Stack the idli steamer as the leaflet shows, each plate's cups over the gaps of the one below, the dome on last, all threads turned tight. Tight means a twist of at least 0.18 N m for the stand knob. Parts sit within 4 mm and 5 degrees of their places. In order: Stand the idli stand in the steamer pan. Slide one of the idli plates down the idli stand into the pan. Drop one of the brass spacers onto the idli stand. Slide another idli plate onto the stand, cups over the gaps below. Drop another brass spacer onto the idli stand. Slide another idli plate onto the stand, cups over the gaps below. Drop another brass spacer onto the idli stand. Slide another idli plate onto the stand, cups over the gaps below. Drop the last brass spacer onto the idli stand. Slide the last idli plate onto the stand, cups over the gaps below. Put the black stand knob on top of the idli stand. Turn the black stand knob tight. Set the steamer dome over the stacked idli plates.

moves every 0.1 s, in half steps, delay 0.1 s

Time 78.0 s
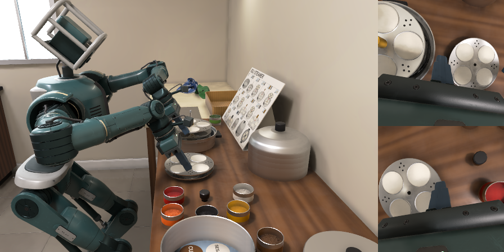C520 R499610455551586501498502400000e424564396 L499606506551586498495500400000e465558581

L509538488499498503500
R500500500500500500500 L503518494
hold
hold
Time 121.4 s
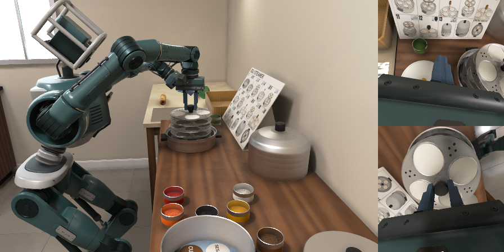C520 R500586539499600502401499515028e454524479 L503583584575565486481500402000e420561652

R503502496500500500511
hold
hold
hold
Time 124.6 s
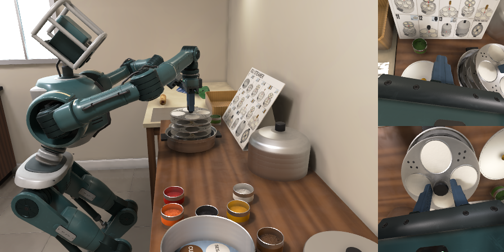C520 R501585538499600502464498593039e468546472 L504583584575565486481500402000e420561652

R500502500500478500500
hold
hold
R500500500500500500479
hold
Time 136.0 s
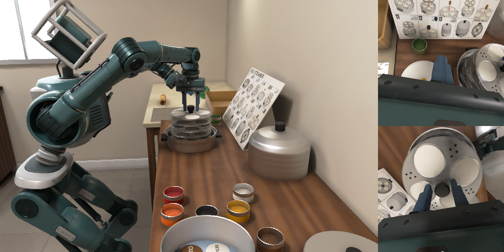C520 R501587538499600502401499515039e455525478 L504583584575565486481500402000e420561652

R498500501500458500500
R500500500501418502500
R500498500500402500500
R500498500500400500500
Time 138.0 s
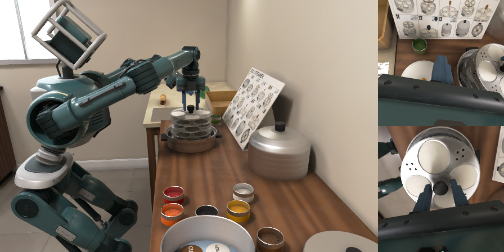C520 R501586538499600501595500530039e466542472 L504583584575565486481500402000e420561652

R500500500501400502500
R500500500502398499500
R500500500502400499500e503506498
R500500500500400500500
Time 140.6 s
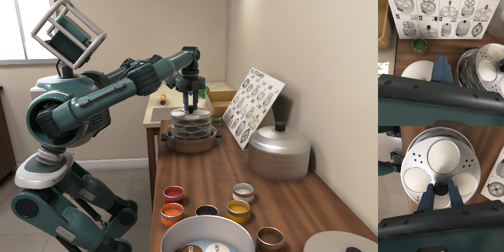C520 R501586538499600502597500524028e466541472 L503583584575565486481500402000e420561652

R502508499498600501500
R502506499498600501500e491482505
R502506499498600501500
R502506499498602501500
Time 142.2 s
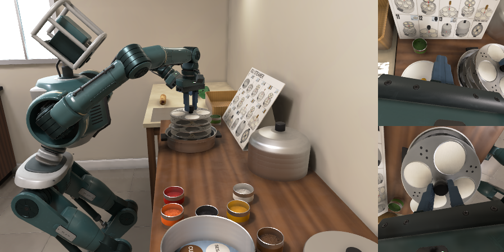C520 R500586539499600502420500440028e459529475 L503583584575565486481500402000e420561652

R502504499500502500514
hold
hold
hold
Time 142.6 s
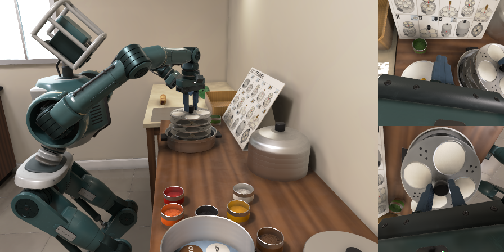C520 R501587538499600502420500440041e459529475 L504583584575565486481500402000e420561652

R500500500
hold
hold
R500486500
R503472496497498499500
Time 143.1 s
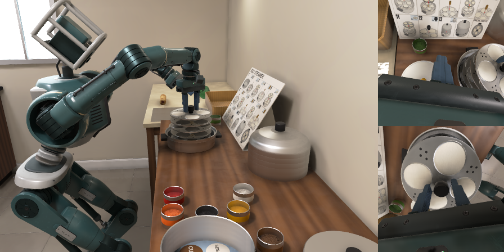C520 R501586538499600502420500440042e459529475 L504583584575565486481500402000e420561652

R515464482494492494500
R532462466491484489500
R550474447486474483500
R565492432481466479503
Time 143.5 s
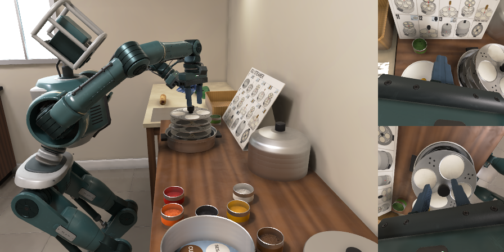C520 R508579531508600496428502431042e457527475 L504583584575565486481500402000e420561652

R574500424479462475500
R577500425481460474500
R575498426484460472500
R576498427485462469505e494494448
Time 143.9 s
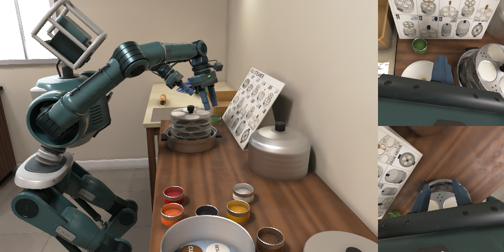C520 R524579515530595488452504412045e458527466 L504583584575565486481500402000e420561652

R578498431487462468500e493498447
R580498434490460469500e495506443
R582498438491460468500
R583498440493462467500
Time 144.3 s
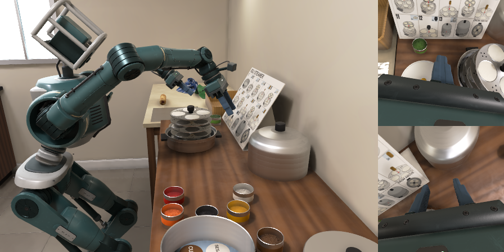C520 R543578500556583494481505402050e457528453 L504583584575565486481500402000e420561652

R584496441495462466500
R581496443496462468500
R577496445498462469500
R571496451502464471500
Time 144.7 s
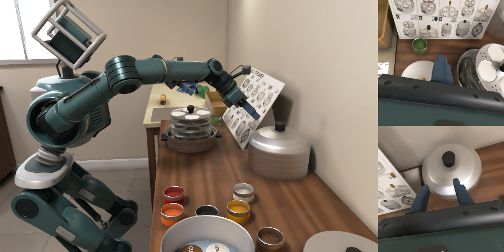C520 R561577488574566511512503401050e458536440 L504583584575565486481500402000e420561652

R553496463502474478500
R535496476500484484500
R517496490500492491500
R505500497
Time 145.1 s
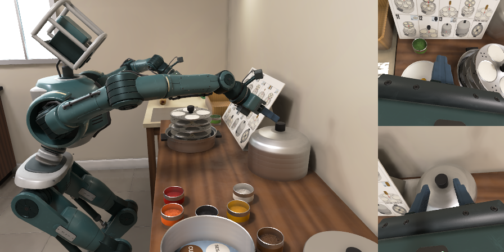C520 R569576482580556522526501403050e459543435 L504583584575565486481500402000e420561652

hold
hold
R506508503
R515516506
R524528510501500502500
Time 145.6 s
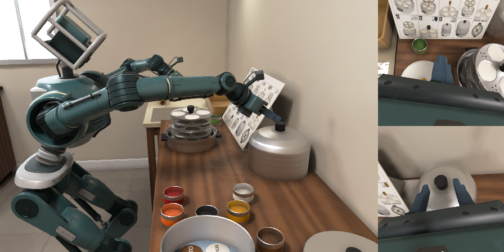C520 R571578482580556522526501403050e460545436 L504583584575565486481500402000e420561652

R531534510
R530532508
R522524506
R514516504502500499500
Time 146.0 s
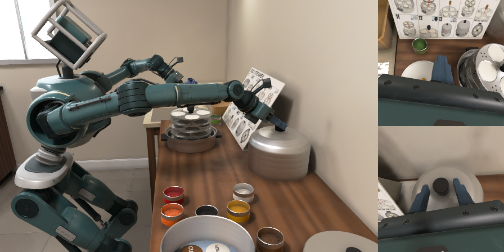C520 R577585484579557522525502403050e465550442 L504583584575565486481500402000e420561652

R508510502
hold
R501500502
hold
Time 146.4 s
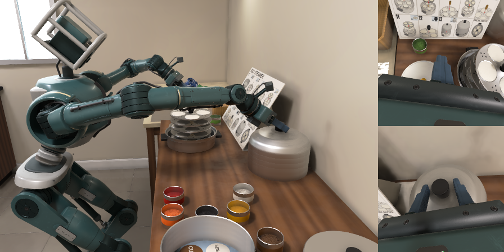C520 R578586484579556523526503403050e466552442 L504583584575565486481500402000e420561652

hold
R500502500498498501472
hold
hold
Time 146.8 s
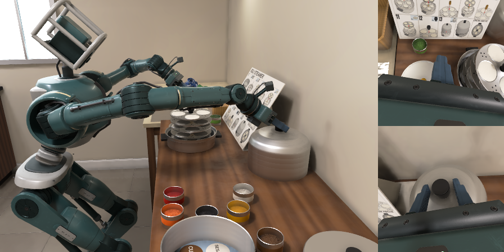C520 R578586485579557523526502404040e466552443 L504583584575565486481500402000e420561652

hold
hold
R500498500
R498490501
R494478501
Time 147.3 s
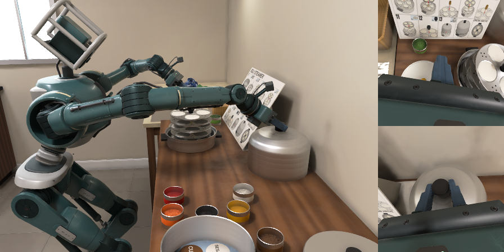C520 R578586485579557523526502404033e466552443 L504583584575565486481500402000e420561652

R480458509501498497500
R462444514501496497500
R444438522500496500500e466446473
R430436530500494500500e461442471
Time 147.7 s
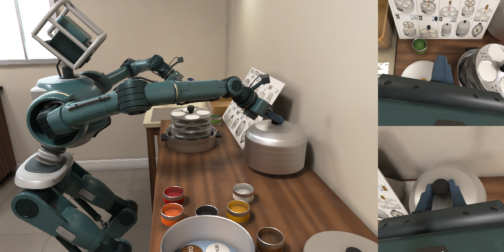C520 R572577487579557524528502404033e461543438 L504583584575565486481500402000e420561652

R422438532500492500500e457448469
R422440532500492500500
R422438532500494500500
R420438533502494499500
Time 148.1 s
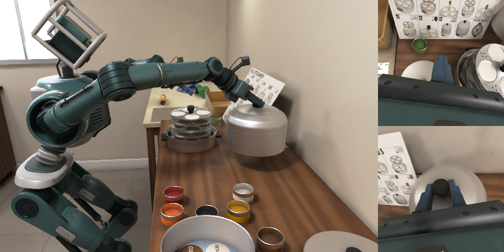C520 R555564494577557528533501406033e452533432 L504583584575565486481500402000e420561652

R420438533502492499500
R422438532500492500500
R423440534500492500500e461468492
R421440535502492499500e462468494
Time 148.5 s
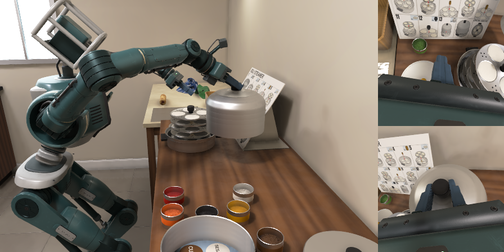C520 R537551501575557532538501408033e443526429 L504583584575565486481500402000e420561652

R422442537500492500500
R428450543499492498500
R434468558501494497500
R440484573502494499500
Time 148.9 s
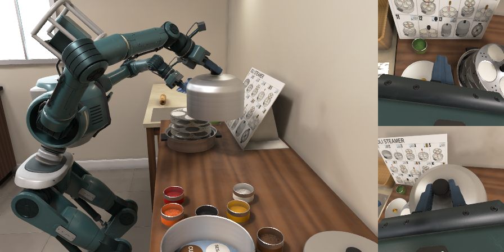C520 R520540509574557536543501410033e437520430 L504583584575565486481500402000e420561652

R446496583500492500500e495470540
R449506586500492500500e497470548
R449508586500492500500e501474550
R455506580500494500500e501478550
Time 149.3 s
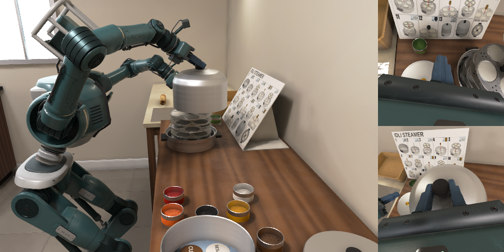C520 R508540528572557540548501412033e436514439 L504583584575565486481500402000e420561652

R465506561500496500500e500482541
R479504537500496500500e499490523
R490500515
R497498504
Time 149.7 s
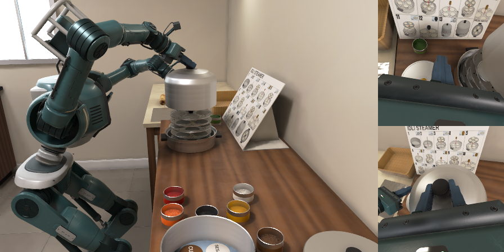C520 R502542539570557542551501414033e436511445 L504583584575565486481500402000e420561652

hold
hold
R500514500
R500532500
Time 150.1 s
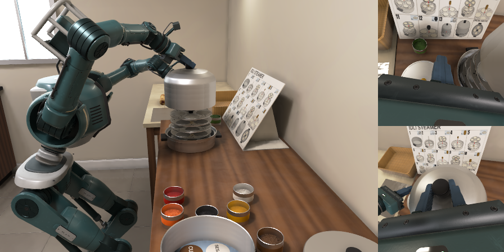C520 R501543539570557543551501414033e437511446 L504583584575565486481500402000e420561652

R500554500
R499572498
R499582498
R500582500e515506510
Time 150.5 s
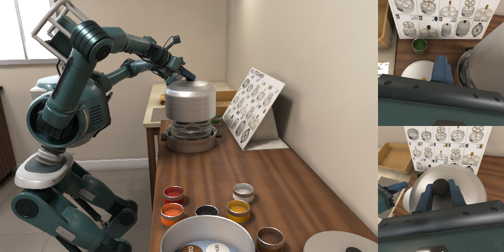C520 R502558539570557543551502414033e439513446 L504583584575565486481500402000e420561652

R498570501
R497556499
R499540498
R499528498
